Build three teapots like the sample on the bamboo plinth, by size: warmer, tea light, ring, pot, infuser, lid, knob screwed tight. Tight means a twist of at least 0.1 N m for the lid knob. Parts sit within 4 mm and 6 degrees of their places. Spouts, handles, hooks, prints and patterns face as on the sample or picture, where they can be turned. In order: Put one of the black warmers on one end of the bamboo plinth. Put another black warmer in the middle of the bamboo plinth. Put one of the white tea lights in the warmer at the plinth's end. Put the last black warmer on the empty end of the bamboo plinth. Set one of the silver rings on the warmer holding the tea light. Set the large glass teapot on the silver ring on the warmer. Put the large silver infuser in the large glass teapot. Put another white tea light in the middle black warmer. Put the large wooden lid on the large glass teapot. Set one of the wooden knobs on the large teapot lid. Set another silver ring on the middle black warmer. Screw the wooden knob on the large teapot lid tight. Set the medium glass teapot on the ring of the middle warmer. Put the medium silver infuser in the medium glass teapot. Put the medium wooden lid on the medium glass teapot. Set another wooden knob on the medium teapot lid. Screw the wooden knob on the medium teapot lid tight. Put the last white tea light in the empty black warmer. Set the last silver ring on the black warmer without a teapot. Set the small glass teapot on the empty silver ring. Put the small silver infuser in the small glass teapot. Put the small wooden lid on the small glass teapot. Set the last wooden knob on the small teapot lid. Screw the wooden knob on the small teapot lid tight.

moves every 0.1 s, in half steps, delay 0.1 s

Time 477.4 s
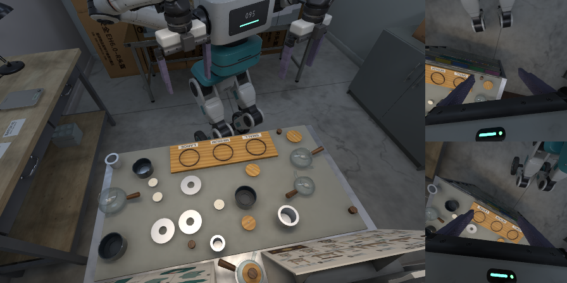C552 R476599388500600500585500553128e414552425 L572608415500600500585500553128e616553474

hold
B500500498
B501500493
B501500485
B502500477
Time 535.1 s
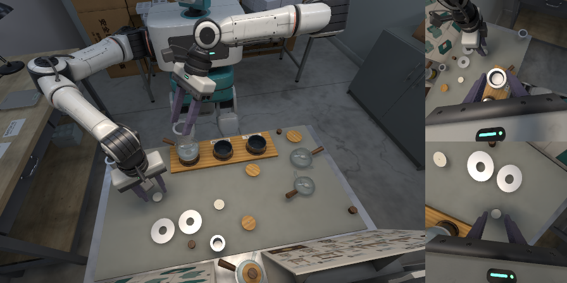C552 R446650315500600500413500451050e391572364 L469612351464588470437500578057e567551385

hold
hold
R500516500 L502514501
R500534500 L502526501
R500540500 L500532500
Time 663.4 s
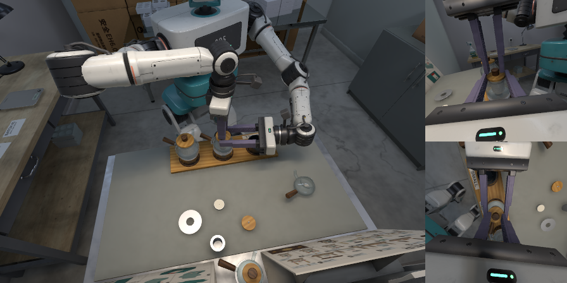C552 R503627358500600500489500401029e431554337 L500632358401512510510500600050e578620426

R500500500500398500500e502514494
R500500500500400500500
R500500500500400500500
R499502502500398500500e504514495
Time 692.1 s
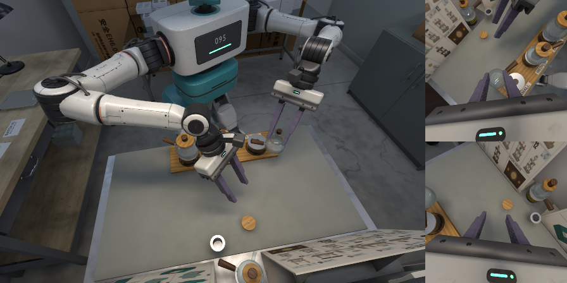C552 R512639308538589473441500419057e413569337 L543626349472588462420501560039e600585438

R455502401498524499500 L457508553500524500500
R456506405498522499500 L468512538500520500500
R460508413500520500500 L482516521502514501500
R472512434499516502500
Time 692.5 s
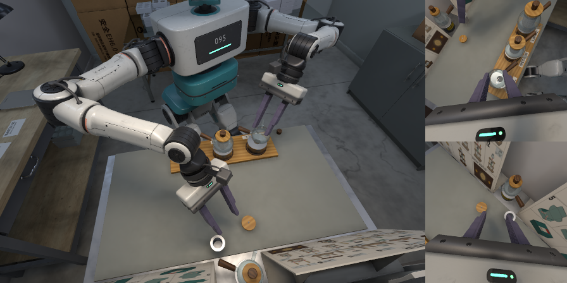C552 R502640287533588467428500430057e411572337 L534628361466588468432501574039e601587440

R482514458497512501500 L499504502
R491510482
hold
hold
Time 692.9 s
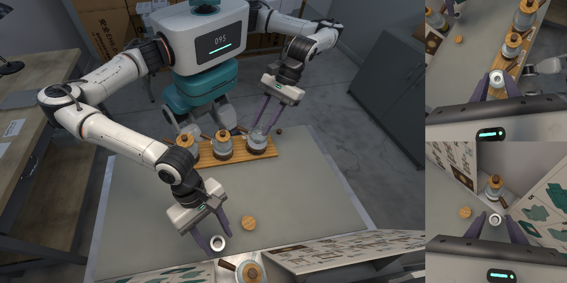C552 R498642277529588464423500437057e412573336 L533630362465588470434500575039e601588440

hold
R500500500
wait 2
R500514500 L500508500
R500528500 L500518500
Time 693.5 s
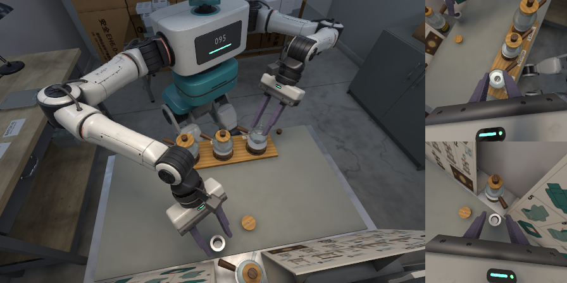C552 R498643276530588463422500437057e412573336 L533630362465588469434500575039e601588440

R500532500 L501522498
R502524501 L501516498
R502514501 L500508500
hold
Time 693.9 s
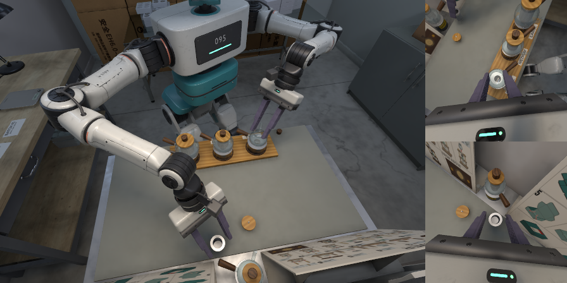C552 R498649277529588463422500437057e413575336 L533634362465588469434500575039e601590441

hold
L500500500
R498498499500500500480 L500500500500500500510
hold
R500500500
hold
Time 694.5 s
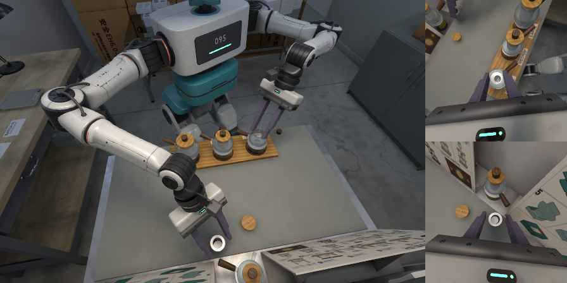C552 R498649276529588463422500437057e413575336 L533634362465588469434500575039e601590441

hold
hold
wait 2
R503490509500498500500 L502482501500498500500
R509480522500496500500 L505464504500494500500
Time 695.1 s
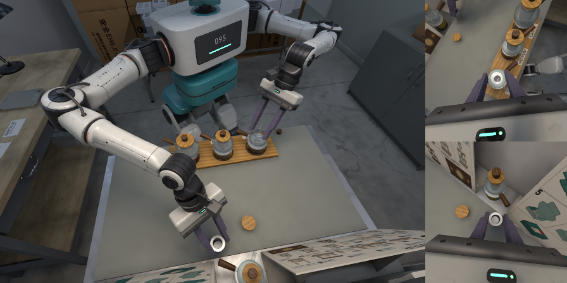C552 R498649276529588463422500437040e413575336 L533634362465588469434500575049e601590441

R520472542500490500500 L522460516500484500500
R530472563500486500500 L546466528500474500500
R536470575500482500500 L563476540500466500500
R537470580500480500500e501484503 L571488547500464500500
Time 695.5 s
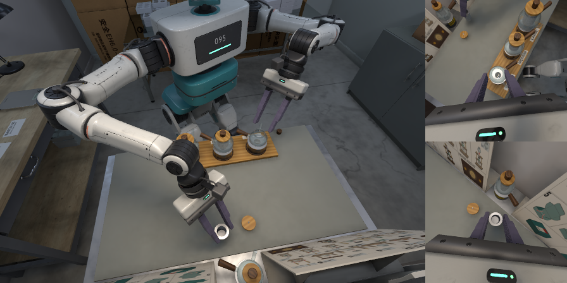C552 R503643288533588466428500430040e411573337 L540626366470588464424500565049e606586449

R538470582503480499500e506480502 L573494548500462500500
R539470585502480501500 L575496548500462500500
R539470585500480500500 L576496551500462500500
R539468585500480500500 L576498551502462501500
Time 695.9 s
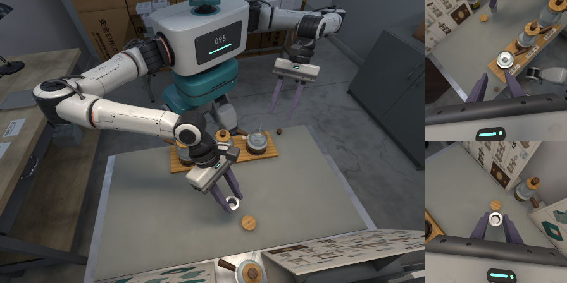C552 R510637303537588471438500422040e412570337 L554624375480588457410500543049e611585463

R537470584502480501500 L574500550502462501500
R537470584502480501500 L574500550501462498500
R537470584500482500500e528474497 L576500551501462498500
R539470585501480498500e532472498 L576500551502462501500
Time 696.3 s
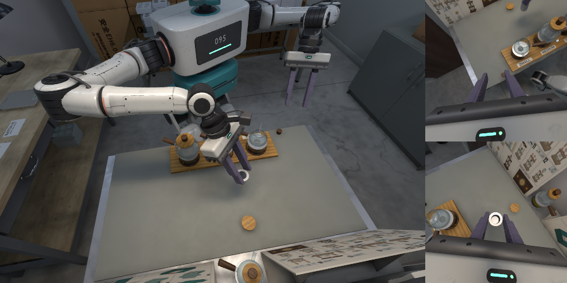C552 R518630322540588477450500413040e416567336 L571624386493588453401500515049e613585480

R537470584503480499500e534474499 L575502553502462501500
R538470582502480501500e540474499 L575502553500462500500
R537472584500480500500e546472501 L575502553500462500500
R537474584500480500500e548474501 L575504553501462498500
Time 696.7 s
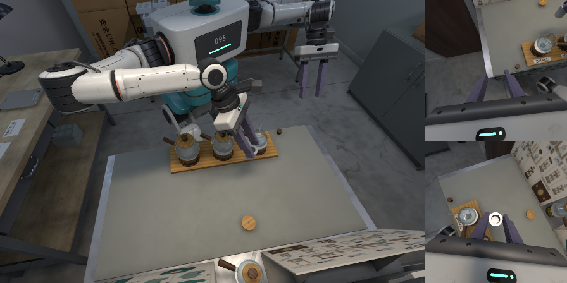C552 R527624340544588483464500407040e424560336 L587624398506588453401499486049e612584496

R536476582500482500500e547472503 L571506551503464499500
R532480574502484501500 L566508548502466501500
R524490554503486499500 L551512536500472500500
R516502533501490498500 L533516522501480498500
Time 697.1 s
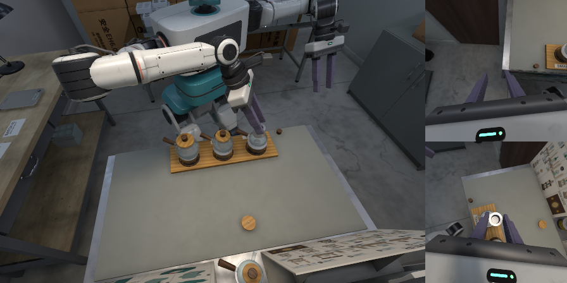C552 R534618358545589489477499403040e435554337 L603625409518588457408499460049e608584509

R508506515 L514510509
L503504503500498500500
hold
hold
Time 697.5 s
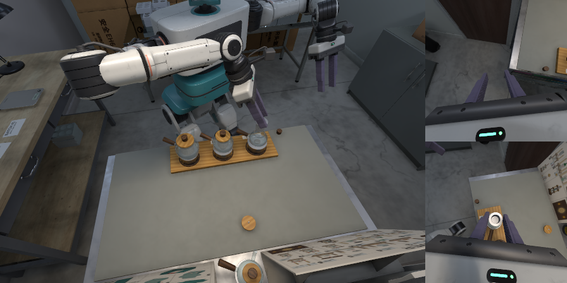C552 R537619363546588491481500402040e438554337 L608627412523588459412500452049e607585512

R500500500
hold
hold
R500514500
R500526500
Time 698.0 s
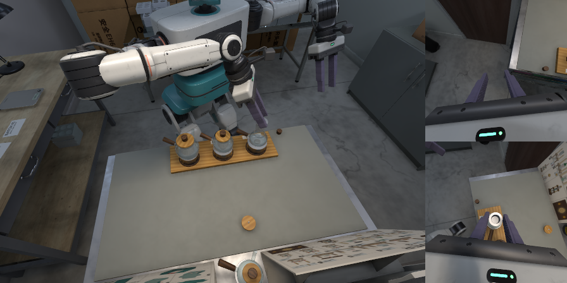C552 R537620363546588491481500402040e438554336 L607627412523588459412500452049e607585512

R500532500
R500532500
R500532500
R500532500
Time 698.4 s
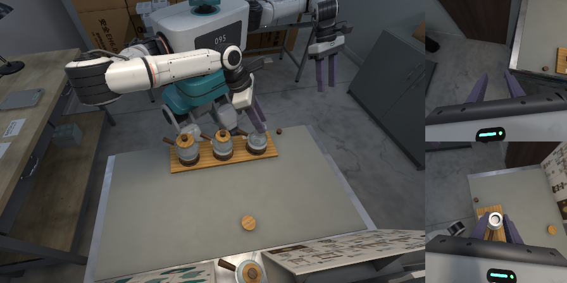C552 R537626363546588491481500402040e439557335 L607627412523588459412500452049e607585512

R498528499
R497524501e503504499
R500514500
R502504501
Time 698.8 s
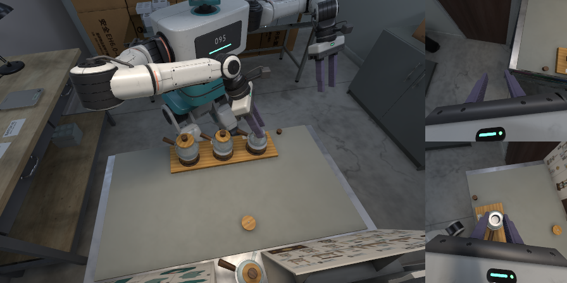C552 R536632363546588491481500402040e440559335 L607628412523588459412500452049e607585512

hold
hold
R498500499500500500510
hold
hold
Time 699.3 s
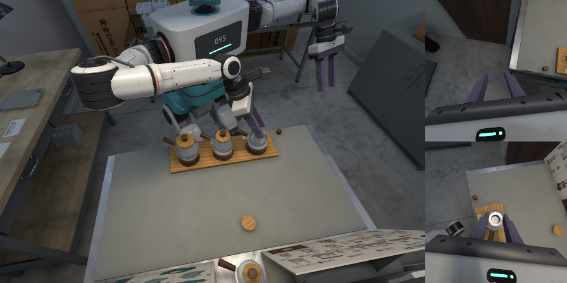C552 R536632363546588491481500402040e440559335 L607627412523588459412500452049e607585512

hold
R500498500
R501484496
R499472489500502500500
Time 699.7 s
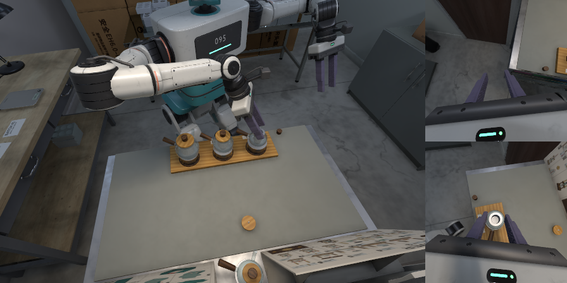C552 R536632363546588491481500402050e440559335 L607627412523588459412500452049e607585512

R492476468500508500500
R488488441500512500509
R484500416500516500500
R480508403500518500500
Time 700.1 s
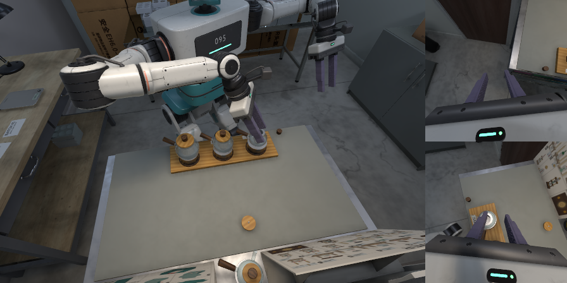C552 R535627353546588488475500403050e435559335 L607627412523588459412500452049e607585512

R477510398500518500500e462514500
R477512398499518502500
R479512398499520502500
R479516398500520500500
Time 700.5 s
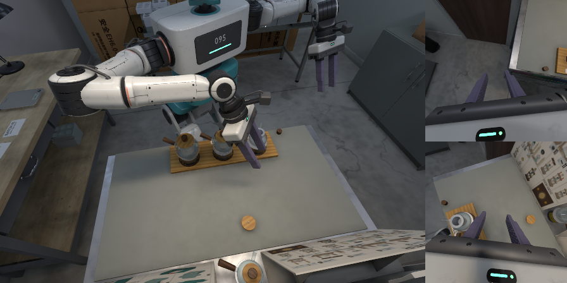C552 R530630331543589482461500408059e427562334 L607627412523588459412500452049e607584512

R479516398498520499500
R477520398498520499500
R479526400498520499500
R479534404498520499500e503514497
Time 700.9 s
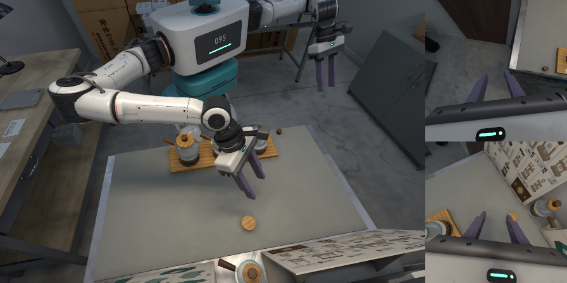C552 R525634308540588476448500415059e424567334 L607627412523588459412500452049e607584512

R482548420498518499500e510514495
R487560439500518500500
R492556466500514500500
R498544487498510499500
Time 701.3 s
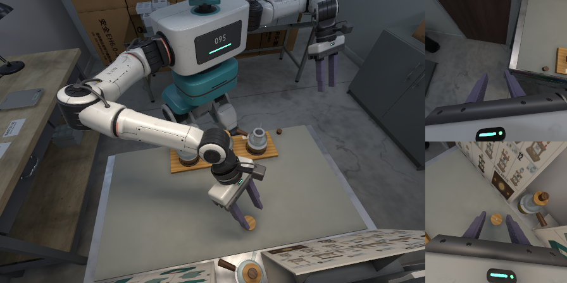C552 R521645293536589471437501423059e426571333 L607627412523588459412500452049e607584512

R501522498
hold
R500500500
hold
hold
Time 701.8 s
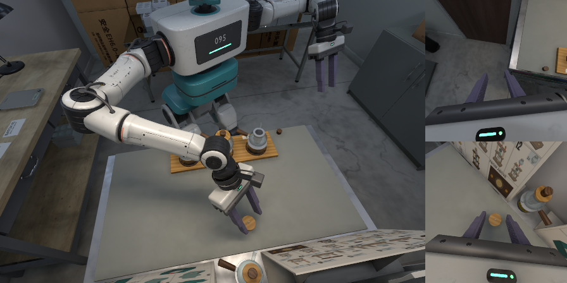C552 R521649292536588469434500424059e427573332 L607627412523588459412500452049e607584512

R499516502
R499530502
R500532500
R500524500
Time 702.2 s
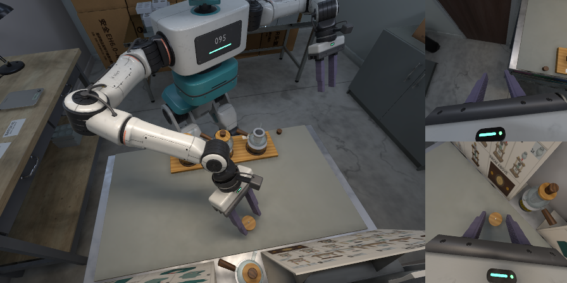C552 R521654292536588469434500424059e427575332 L607627412523588459412500452049e607584512

R500516500
R500508500
hold
hold
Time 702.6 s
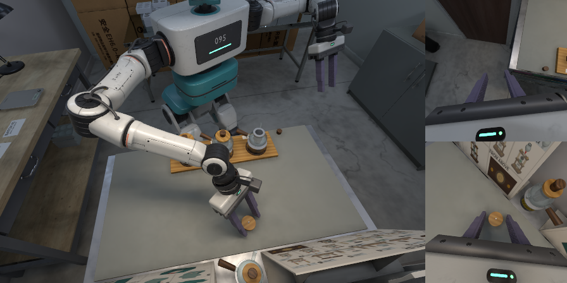C552 R521657292536588469435500424059e428576332 L607627412523588459412500452049e607584512

R500500500500500500480
hold
hold
hold
hold
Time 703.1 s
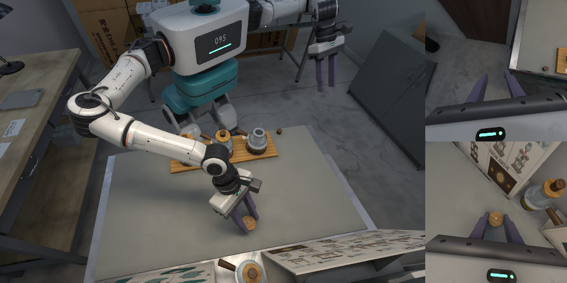C552 R521657292536588469435500424042e428576332 L607627412523588459412500452049e607584512

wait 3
R502488513500498500500
R505474529500494500500
R509462556500488500500
R511458580500482500500
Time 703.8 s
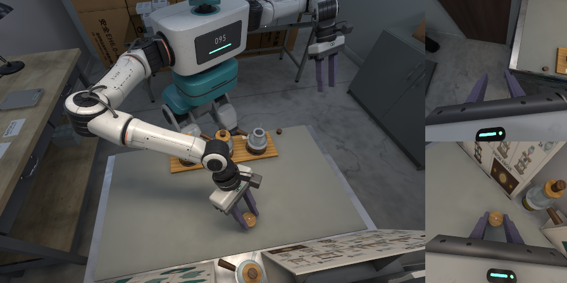C552 R522654295536588470436500423042e427575332 L607627412523588459412500452049e607584512

R511458594500480500500e489474507
R511456599502480501500
R513454599502480501500
R515456600502478501500
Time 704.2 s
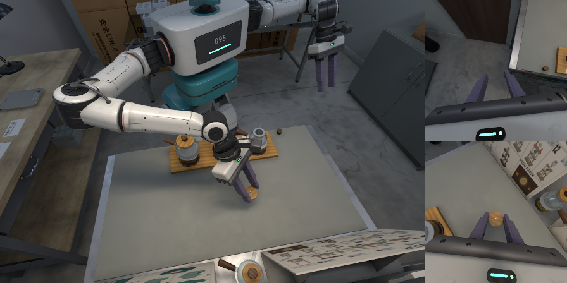C552 R524644314540588475447500415042e423570333 L607628412523588459412500452049e607584512

R514456602500478500500
R513456601500478500500
R513456601502478501500e519466506
R513456599502480501500
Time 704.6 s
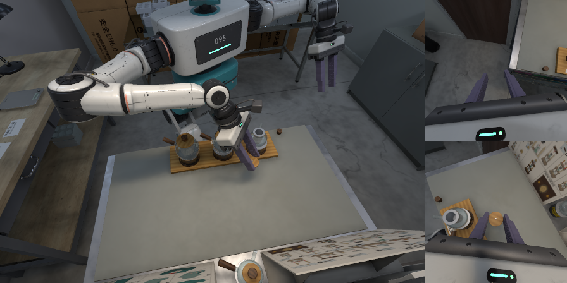C552 R527635336544588481462500408042e425565334 L607627412523588459412500452049e607584512

R514460597502480501500
R512466590502480501500
R508482570500484500500
R506496546500490500500
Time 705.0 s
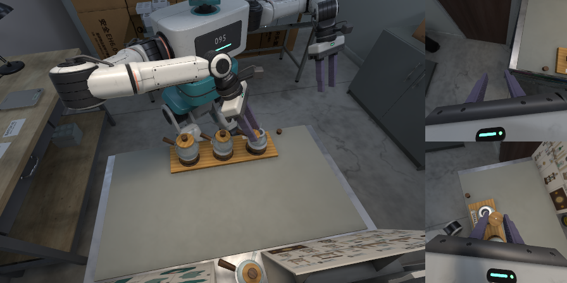C552 R530626357546588489476500403042e431558335 L607627412523588459412500452049e607584512

R503502522
R501502509502498501500
hold
R501500498
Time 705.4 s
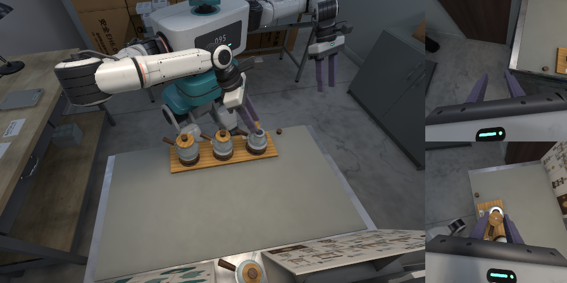C552 R531625364546588491481500402042e434557336 L607627412523588459412500452049e607584512

hold
hold
hold
R507504498500500506500
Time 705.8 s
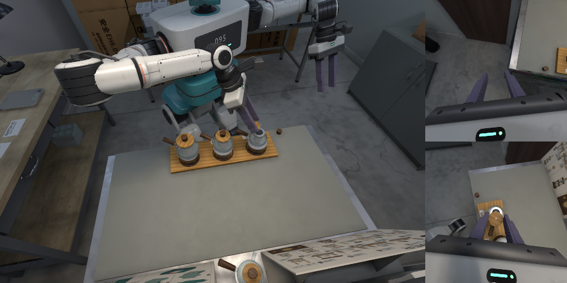C552 R531625364546588491481500402042e433557335 L607627412523588459412500452049e607584512

R516508497502500513500
R520512496504500518500
R520514498504500518500
R516514497501500515500
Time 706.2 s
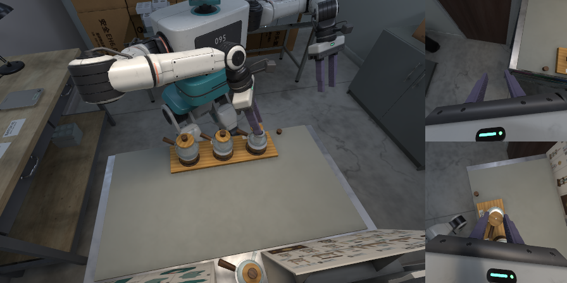C552 R534627363536593493481500402042e441556336 L607628412523588459412500452049e607584512

R512514496501500511500
R507512498e518496504
R504512499
R504508499500500500500
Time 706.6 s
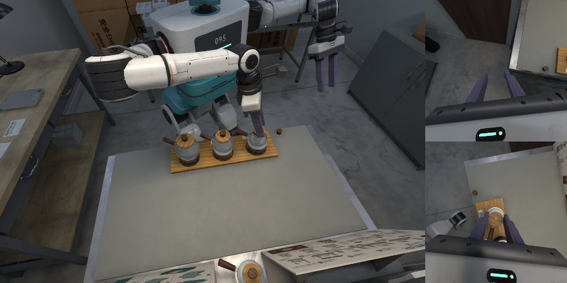C552 R536631363530595494481500402042e448555336 L607627412523588459412500452049e607584512

R504506499501500498500
R503504499499500491500
R499504497496500482500
R498504499495500477500
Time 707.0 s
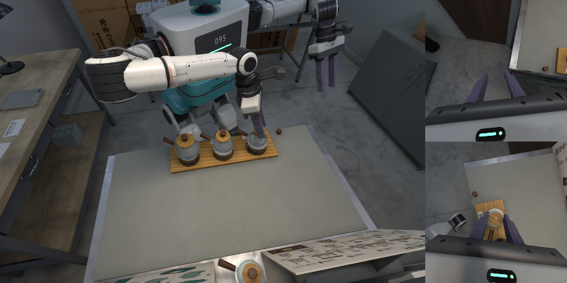C552 R537632362534594493481500402042e447556336 L607628412523588459412500452049e607584512

R497502503497500478500
R497500503498500487500
hold
hold
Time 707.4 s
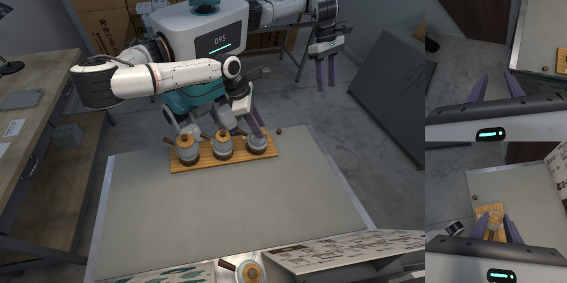C552 R536632363546588491481500402041e440559335 L607627412523588459412500452049e607584512

hold
R500500500500500500510
hold
hold
hold
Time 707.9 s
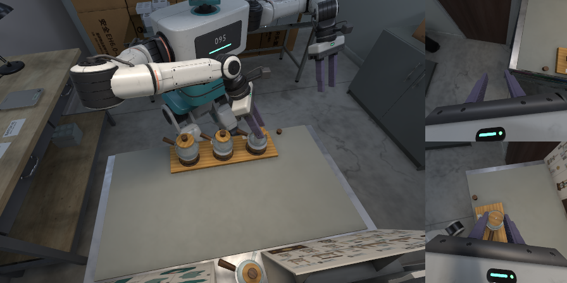C552 R536632363546588491481500402052e440559335 L607627412523588459412500452049e607584512

R500498500
R500484500
R502470501501498503500
R515472511502498507500
